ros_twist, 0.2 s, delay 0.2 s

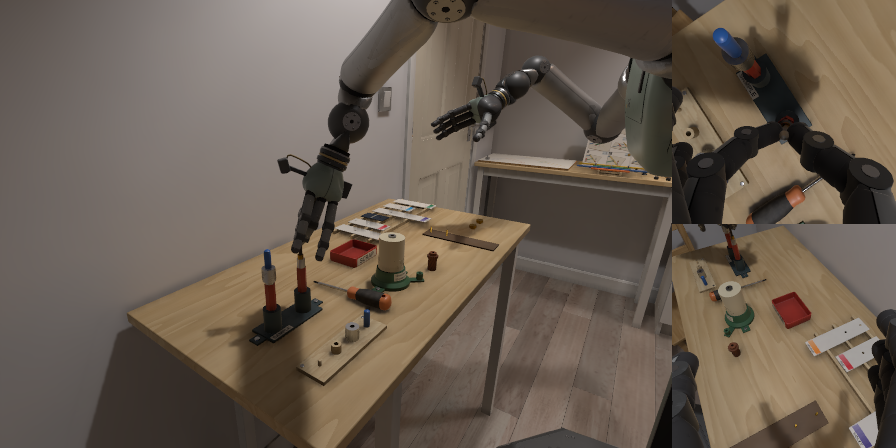R 486 -208 1116, 49 71 -51, 84 -55 4, 126, tips 0 -75 145, 23 74 147, 0 74 147, -23 74 147. L 649 321 967, 26 35 -90, 70 -71 -7, 2, tips 0 11 145, 23 -79 145, 0 -8 146, -23 -79 145. Base. Camera 250 885 1238, 47 -82 -34, -87 -49 -1

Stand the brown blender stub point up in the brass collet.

right_twist: {linear: {x: 0.000, y: 0.000, z: 0.000}, angular: {x: 0.00, y: 0.00, z: 0.00}}
right_gripper: {position: 0.126}
right_thumb: {thumb_x: 0.000, thumb_y: 0.000, thumb_z: 0.000}
right_index: {index_x: 0.000, index_y: 0.000, index_z: 0.000}
right_middle: {middle_x: 0.000, middle_y: 0.000, middle_z: 0.000}
right_ring: {ring_x: 0.000, ring_y: 0.000, ring_z: 0.000}
left_twist: {linear: {x: 0.001, y: 0.001, z: -0.050}, angular: {x: 0.00, y: 0.00, z: 0.00}}
left_gripper: {position: 0.000}
left_thumb: {thumb_x: 0.000, thumb_y: 0.000, thumb_z: 0.000}
left_index: {index_x: 0.000, index_y: 0.000, index_z: 0.000}
left_middle: {middle_x: 0.000, middle_y: 0.000, middle_z: 0.000}
left_ring: {ring_x: 0.000, ring_y: 0.000, ring_z: 0.000}
cmd_vel: {linear: {x: 0.000, y: 0.000}, angular: {z: 0.00}}
